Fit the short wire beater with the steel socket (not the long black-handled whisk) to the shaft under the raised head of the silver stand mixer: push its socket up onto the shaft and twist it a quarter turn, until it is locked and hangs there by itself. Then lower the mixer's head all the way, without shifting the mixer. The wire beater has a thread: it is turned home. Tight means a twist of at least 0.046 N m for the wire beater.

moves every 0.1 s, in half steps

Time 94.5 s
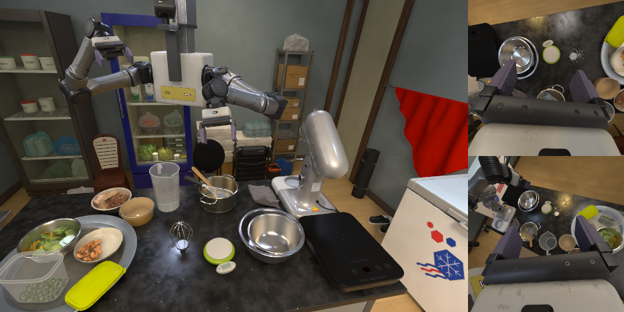C527 R395520480559553440425509435094e318558526 L490579430511584447402519509094e548564501

L448592458511484502500
L447592461511484502500
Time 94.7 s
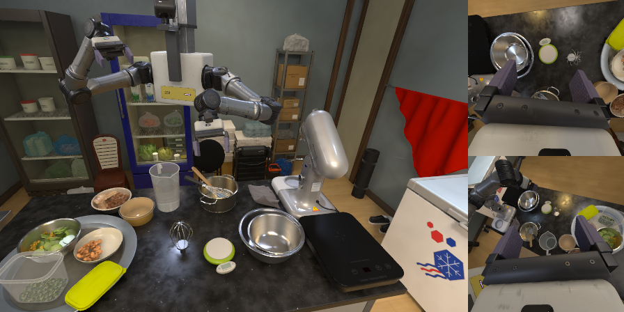C527 R395520480559553440425510435094e318558526 L484589425514586452402518504094e541568497

L448594462512482504500
L449596464513482506500
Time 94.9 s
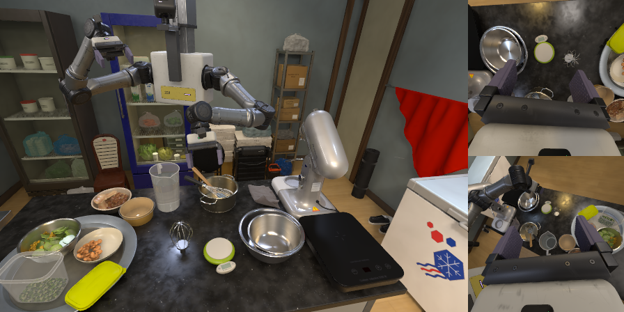C527 R395520480559553440425510435094e318558526 L480596422515588455401517500094e533572493

L449596467514480507500
L448596470516480509500
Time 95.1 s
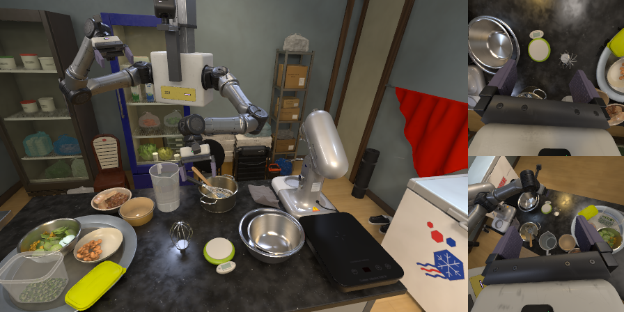C527 R395520480559553440425510435094e318558526 L473609418517591463401515492094e525577491

L449600471517478510500
L453600474518474512500
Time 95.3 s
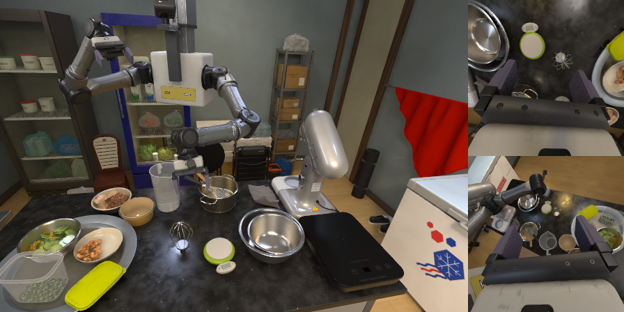C527 R395520480559553440425510435094e318558526 L469617416516593468402513487094e516580489

L457596479519472514500
L462590482520474515500
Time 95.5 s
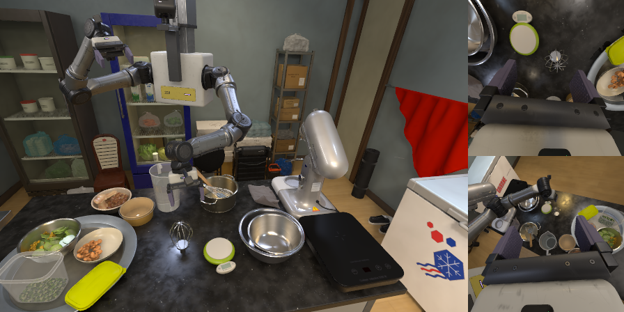C527 R395520480559553440425510435094e318558526 L463630413514597478403509476094e507583487

L471576488520476515500
L478560493518476517500
